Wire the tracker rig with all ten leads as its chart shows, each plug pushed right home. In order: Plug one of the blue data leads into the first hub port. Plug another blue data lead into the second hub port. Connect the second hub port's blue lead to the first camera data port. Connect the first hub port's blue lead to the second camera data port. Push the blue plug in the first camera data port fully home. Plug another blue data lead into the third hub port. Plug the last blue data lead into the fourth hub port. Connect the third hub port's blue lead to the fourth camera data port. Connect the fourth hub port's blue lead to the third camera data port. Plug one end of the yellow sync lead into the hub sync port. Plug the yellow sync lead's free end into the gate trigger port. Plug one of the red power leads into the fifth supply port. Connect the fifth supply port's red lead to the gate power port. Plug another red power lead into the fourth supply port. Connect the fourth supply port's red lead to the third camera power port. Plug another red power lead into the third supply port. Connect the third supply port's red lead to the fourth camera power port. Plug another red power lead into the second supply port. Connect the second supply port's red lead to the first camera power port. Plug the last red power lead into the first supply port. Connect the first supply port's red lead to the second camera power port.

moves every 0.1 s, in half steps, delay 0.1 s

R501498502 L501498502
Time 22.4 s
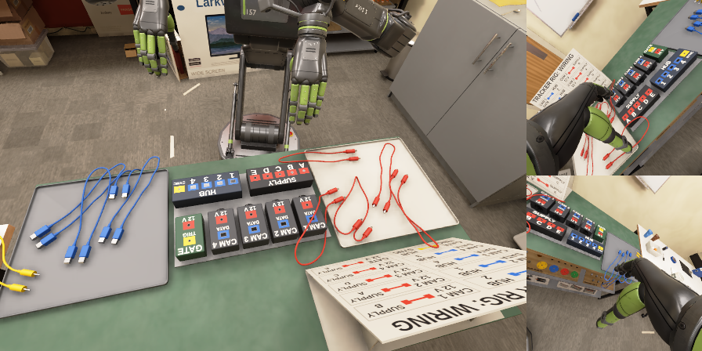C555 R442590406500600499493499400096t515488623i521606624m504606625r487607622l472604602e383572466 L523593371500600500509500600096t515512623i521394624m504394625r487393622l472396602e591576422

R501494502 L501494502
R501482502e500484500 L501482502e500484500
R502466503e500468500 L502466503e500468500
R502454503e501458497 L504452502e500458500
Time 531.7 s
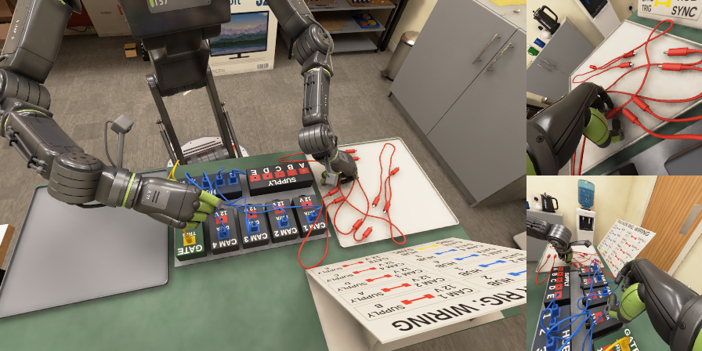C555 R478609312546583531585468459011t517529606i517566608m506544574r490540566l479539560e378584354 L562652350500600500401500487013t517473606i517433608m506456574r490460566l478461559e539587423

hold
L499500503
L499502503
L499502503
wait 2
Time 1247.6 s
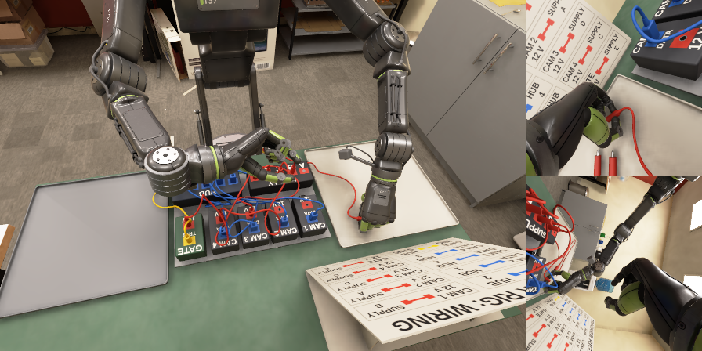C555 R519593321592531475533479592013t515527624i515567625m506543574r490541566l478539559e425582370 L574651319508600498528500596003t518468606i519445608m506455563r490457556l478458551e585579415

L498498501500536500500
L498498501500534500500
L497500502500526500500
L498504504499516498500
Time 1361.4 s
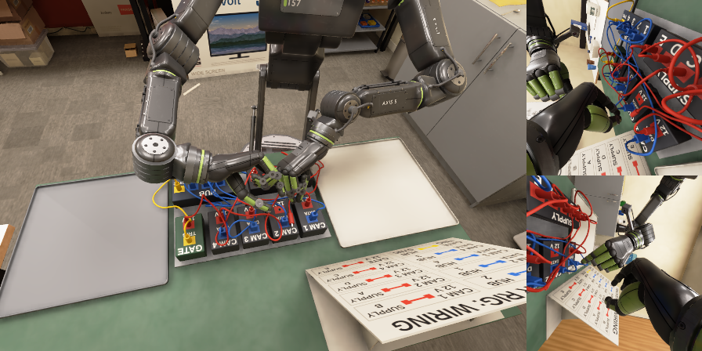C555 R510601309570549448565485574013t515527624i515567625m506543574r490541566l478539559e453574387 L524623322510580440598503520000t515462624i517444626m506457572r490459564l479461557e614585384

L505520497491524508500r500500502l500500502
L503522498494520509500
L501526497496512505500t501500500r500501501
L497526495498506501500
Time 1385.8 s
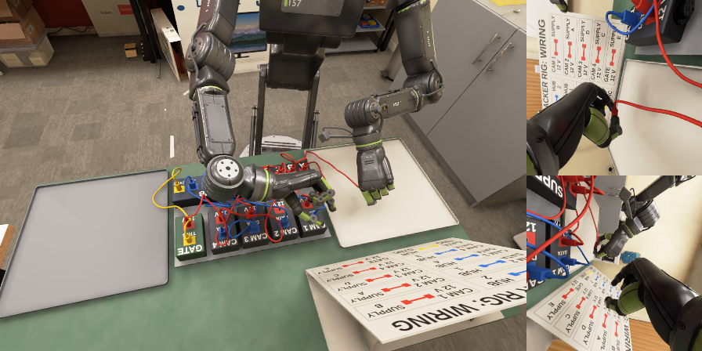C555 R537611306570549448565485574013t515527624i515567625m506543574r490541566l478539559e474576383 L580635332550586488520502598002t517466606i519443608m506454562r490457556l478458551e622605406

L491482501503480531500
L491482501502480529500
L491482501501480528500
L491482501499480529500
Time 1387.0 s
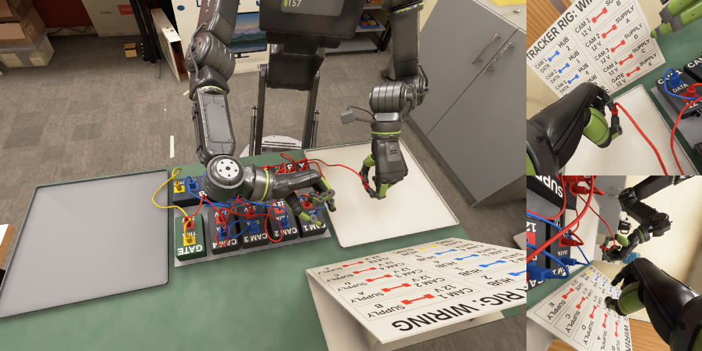C555 R537611306570549448565485574013t515527624i515567625m506543574r490541566l478539559e474576383 L571627332491599492473505596002t517466606i519443608m506454562r490457556l478458551e616611411

L481490500489478523500
L481490500487476525500
L481490500487476525500
L481488500486476523500
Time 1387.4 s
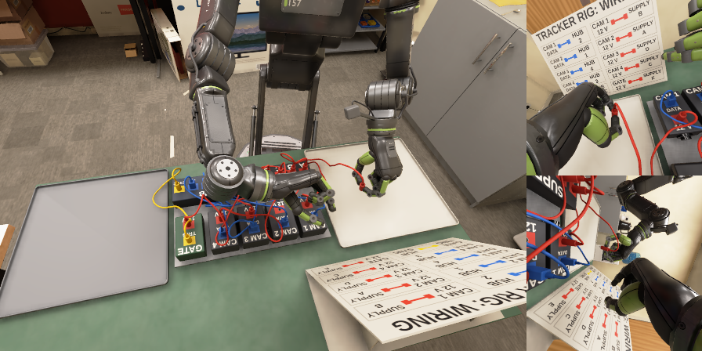C555 R537611306570549448565485574013t515527624i515567625m506543574r490541566l478539559e474576383 L566625330473594479453506588002t517466606i519443608m506454562r490457556l478458551e610616417

L479488501485476521500
L479490501485476521500
L481490500483476522500e483510518
L481490500482478520500e497504511
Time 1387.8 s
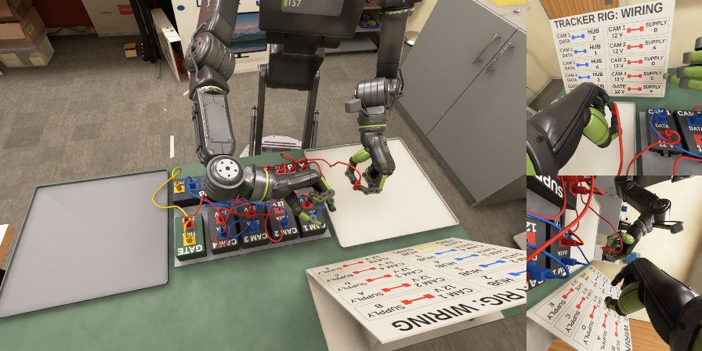C555 R537611306570549448565485574013t515527624i515567625m506543574r490541566l478539559e474576383 L562622330464586465438506578002t517466606i519443608m506454562r490457556l478458551e604619421

L481490500481478519500e500502507
L482492502485482514500e498502504
L488496503489486509500t501492496i501508495m500500501e498500501
L494496501494492506500
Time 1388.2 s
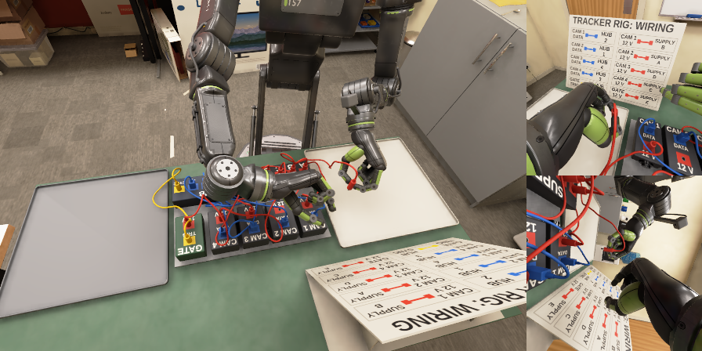C555 R537611306570549448565485574013t515527624i515567625m506543574r490541566l478539559e474576383 L557620329460576448426507566002t517466606i519443608m506454562r490457556l478458551e604620423

hold
hold
hold
hold
L491496501e503496489
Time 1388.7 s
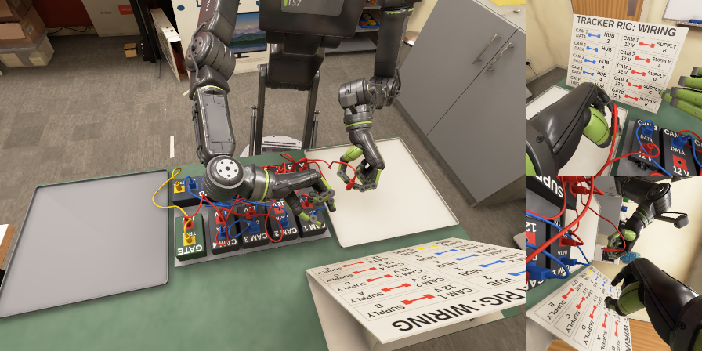C555 R537611306570549448565485574013t515527624i515567625m506543574r490541566l478539559e474576383 L557620328460575447425506566002t517466607i518443608m506454563r490457556l478458551e603620423

L480496498e499494479
L468494494e493490469
L457492491e487484461
L450492488e485482457
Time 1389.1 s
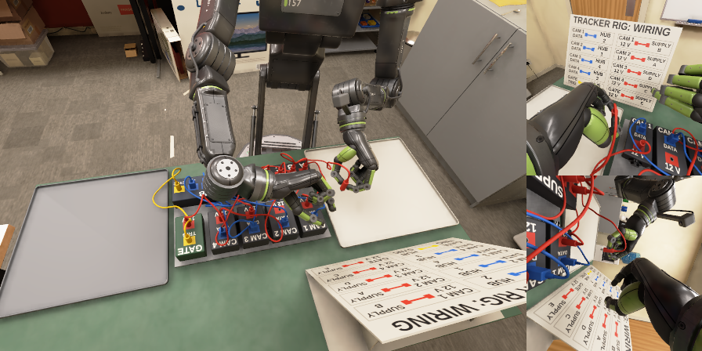C555 R537611306570549448565485574013t515527624i515567625m506543574r490541566l478539559e474576383 L552620327460575447425507566002t517466607i518443608m506454563r490457556l478458551e603619419

L449494489e483480457
L449496489e479482459
L449500489e469486470
L454506491e465492482
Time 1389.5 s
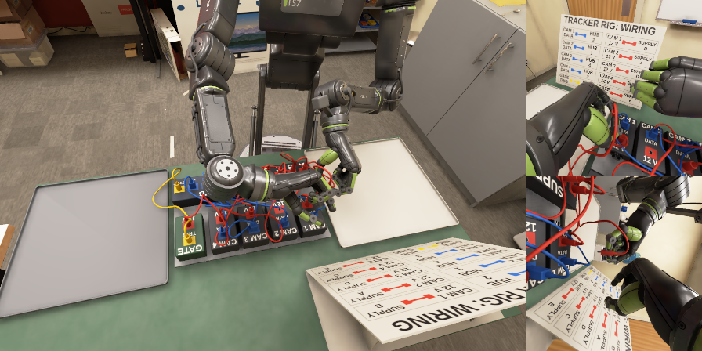C555 R537611306570549448565485574013t515527624i515567625m506543574r490541566l478539559e474576383 L541620324460575447425507566002t517466607i518443608m506454563r490457556l478458551e599615410

L457510491e466494491
L465516493e471498495
L472520494e476498496
L472522494
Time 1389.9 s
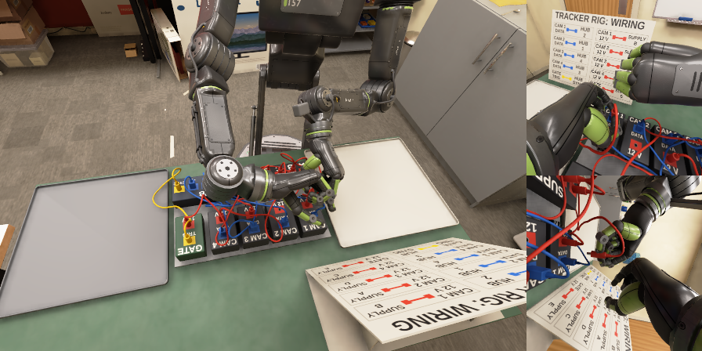C555 R537611306570549448565485574013t515527624i515567625m506543574r490541566l478539559e474576383 L531624322460575447425506566002t517466607i518443608m506454563r490457556l478458551e591613407

L474520495
L476518496
L477514498
L478508499
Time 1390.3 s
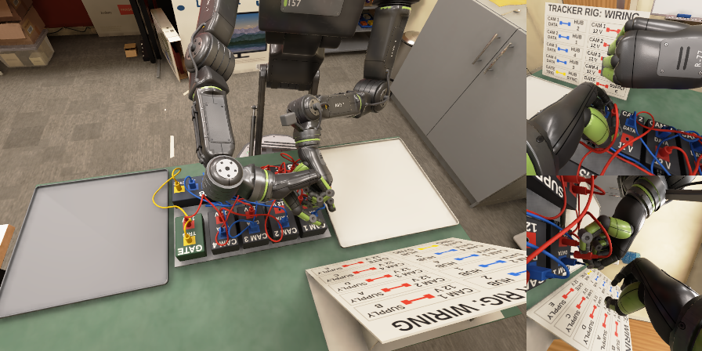C555 R537611306570549448565485574013t515527624i515567625m506543574r490541566l478539559e474576383 L526628320460575447425506566002t517466607i518443608m506454563r490457556l478458551e587613407

L479508501
R500498507 L479508501e488494491
R496498509 L482508504e493490488
R491498512 L481508507t501490495i502510495e494490490
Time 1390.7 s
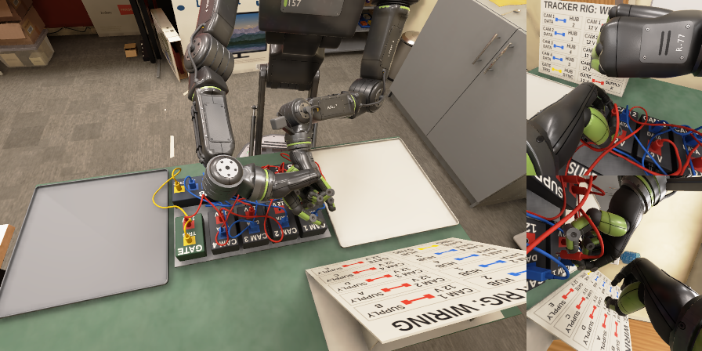C555 R537611307570549448565485574013t515527624i515567625m506543574r490541566l478539559e473577383 L522630320460575447425507566002t517466607i518443608m506454563r490457556l478458551e583612406

R489496516 L481508507498500501500t501488494i502511494e494492490
R487498517 L483508506t502486493i503513493e494492490
R487496517 L486506504t502485492i503514492e494492490
R491496515 L490504504t502483490i503516490e497492488
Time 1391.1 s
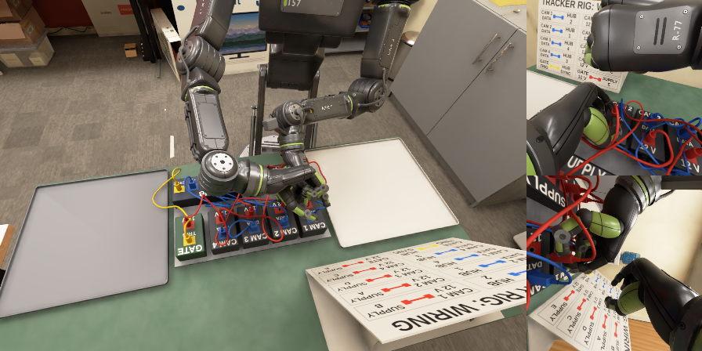C555 R535611309570549448565486574013t515527624i515567625m506543574r490541566l478539559e468580385 L517632321460575447425507566002t517466607i518443608m506454563r490457556l478458551e582611404

R495498510e487498501 Lt502487493i503512493e500492488
Re496494498 L501498502t501491496i501508496m500500499
R502496503 Li500508495
L501498502
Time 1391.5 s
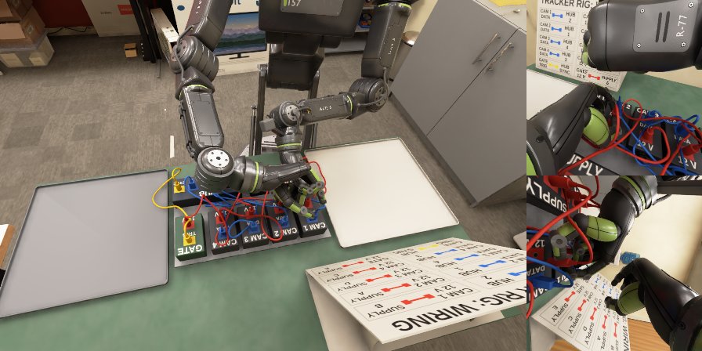C555 R533611311570549448565485574013t515527624i515567625m506543574r490541566l478539559e464581387 L516633321460575447425507566002t516466607i519443609m506454562r490457556l478458551e582609402

hold
hold
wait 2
R504498502 L503498501
hold
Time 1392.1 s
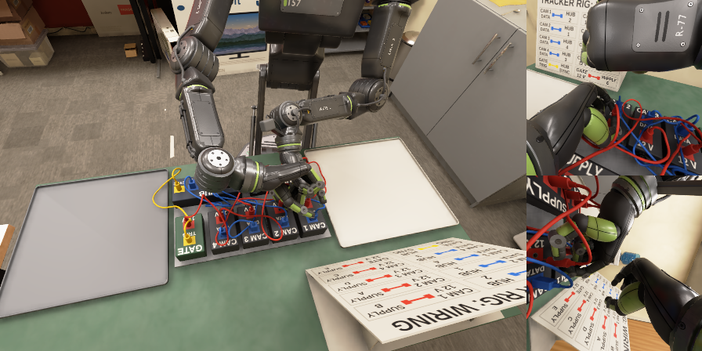C555 R533611311570549448565485574013t515527624i515567625m506543574r490541566l478539559e464581386 L516633321460574447425507566002t516466607i519443609m506454562r490457556l478458551e582609402

hold
hold
L502498503502500499500
L502500503
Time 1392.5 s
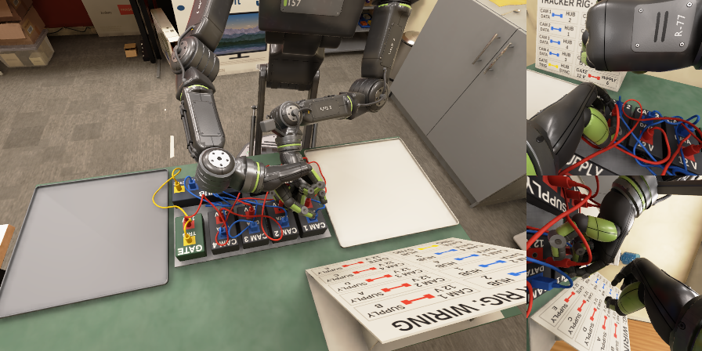C555 R534611311570548448565485574013t515527624i515567625m506543574r490541566l478539559e464581386 L517633321460575447425507566002t516466607i519443609m506454562r490457556l478458551e582609402

L500502504504500500500
L501506506507500500500
L503506505507498500500e500494493
L502506503504498500500
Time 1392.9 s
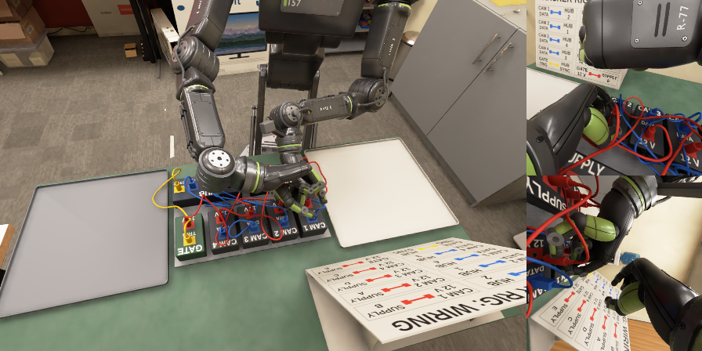C555 R534611311570548448565485574013t515527624i515567625m506543574r490541566l478539559e464581386 L517634322460577450425504566002t516466607i519443609m506454562r490457556l478458551e582609402

Le506492487
L501502502
Lm500500501
hold
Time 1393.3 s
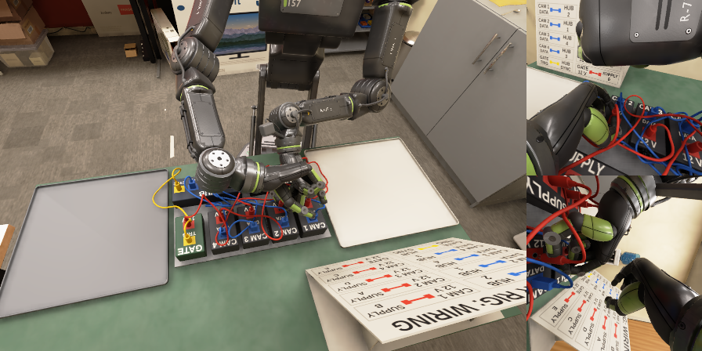C555 R534611311570549448565485574013t515527624i515567625m506543574r490541566l478539559e464581386 L517635322461578451425504566002t516466607i519443609m506454562r490457556l478458551e583608400

hold
L500498504
L500500504
L500502504t502490495i501509495
L499504503t502491495
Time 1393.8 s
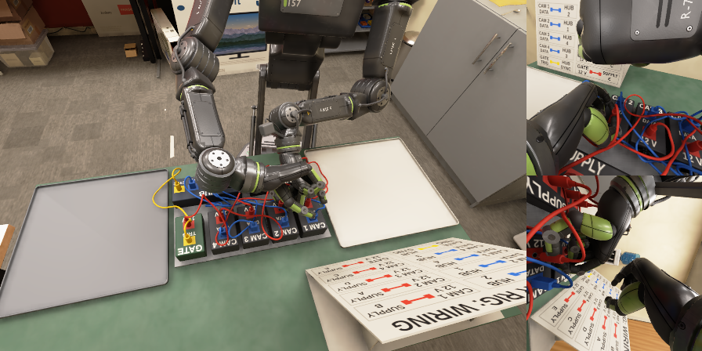C555 R534611311570548448565485574013t515527624i515567625m506543574r490541566l478539559e464581386 L517635322461578451425504566002t516466607i519443609m506454563r490457556l478458551e583608400

L499504503
L501502502500500500500
hold
Lt502489494i502511493
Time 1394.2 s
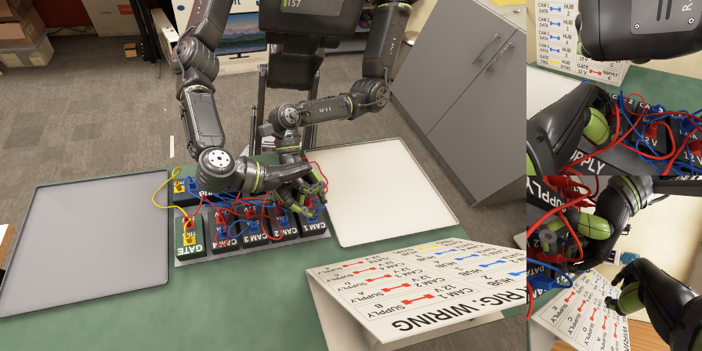C555 R534611311570548448565485574013t515527624i515567625m506543574r490541566l478539559e464581386 L516636322461578451425504566002t517466607i519443609m506454563r490457556l478458551e583608401

Lt502487493i502512492
Lt502485492i501514491
Lt502484491i499515490
Lt502487493i500513492
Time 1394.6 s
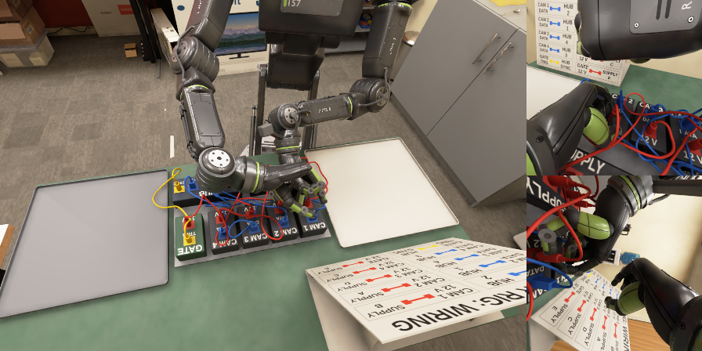C555 R533611311570548448565485574013t515527624i515567625m506543574r490541566l478539559e464581386 L516636322461578451425504566002t517466607i521443609m506454563r490457556l478458551e582608401

L502500503t503485492i501514491
L502502503t503483490i502516489
L502504503
L501506502
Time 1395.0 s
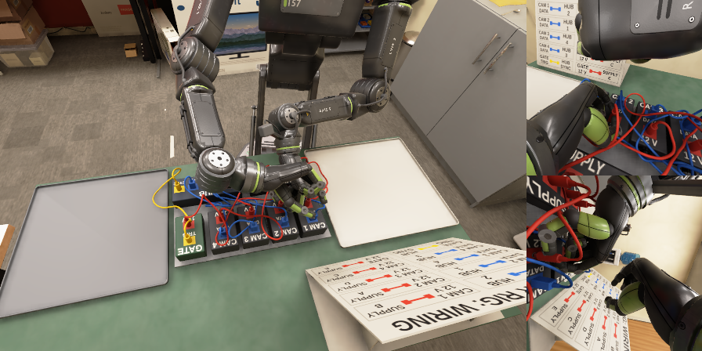C555 R534611311570548448565485574013t515527624i515567625m506543574r490541566l478539559e464581386 L517636322461578451425504566002t517466607i518443608m506454563r490457556l478458551e583608401

Lt502482489
hold
hold
hold
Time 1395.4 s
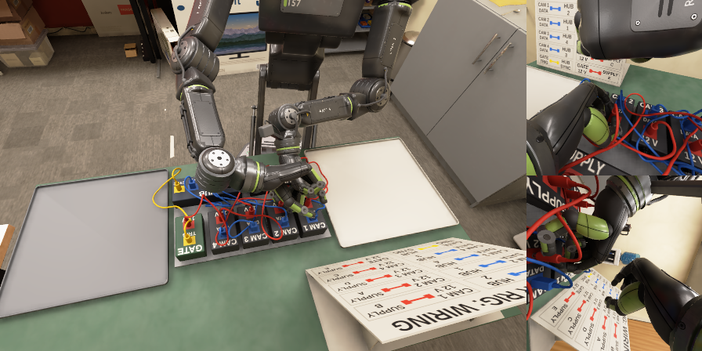C555 R534611311570549448565485574013t515527624i515567625m506543574r490541566l478539559e464581386 L517637322461578451425504566002t517466607i518443608m506454563r490457556l478458551e582608401

L500506504t503479487i504519487e502496496
Lt503475483i505523483
L501508502t504474482i506523482
L501510502
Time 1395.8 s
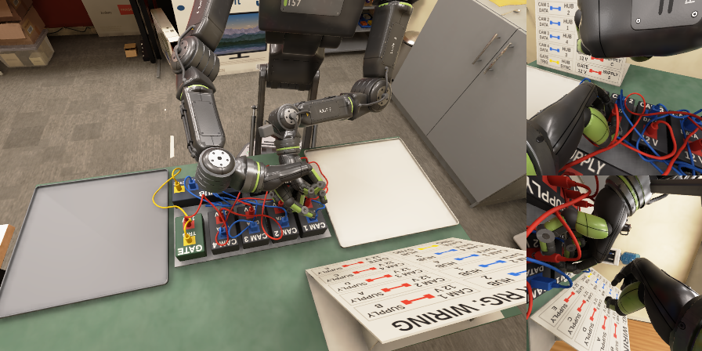C555 R534611311570548448565485574013t515527624i515567625m506543574r490541566l478539559e464580386 L517637322461578451425504566002t517466607i519443608m506454563r490457556l478458551e583608400

hold
L499510503
hold
hold
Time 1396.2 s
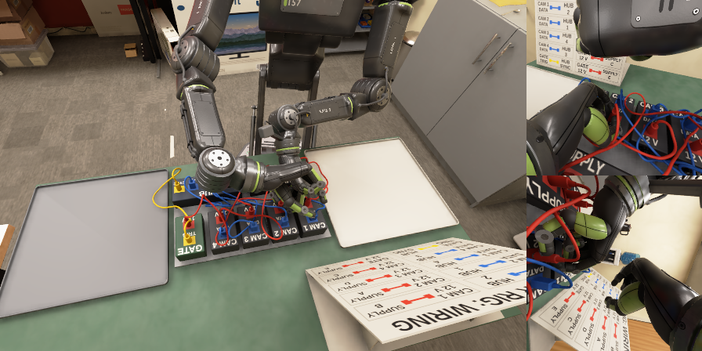C555 R534611311570549448565485574013t515527624i515567625m506543574r490541566l478539559e464580386 L516637322461578451425504566002t518466607i518443608m506454563r490457556l478458551e583608400

hold
L499510503t504472480i506525480
Lt504472479i506526479
L501514502
L501516502i506526479
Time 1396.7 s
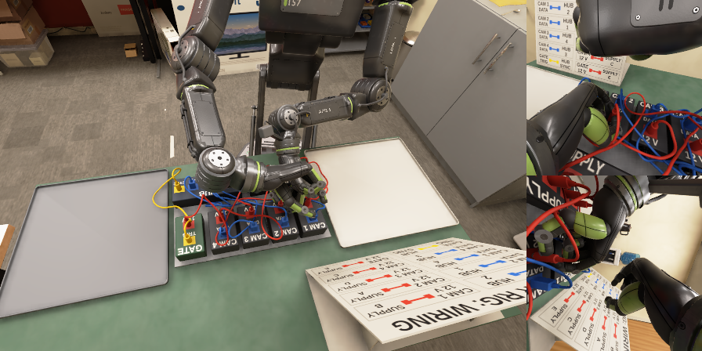C555 R534611311570548448565485574013t515527624i515567625m506543574r490541566l478539559e465580386 L516637322461578450425504566002t518466607i519443608m506454563r490457556l478458551e583608400

hold
L501516502
hold
hold
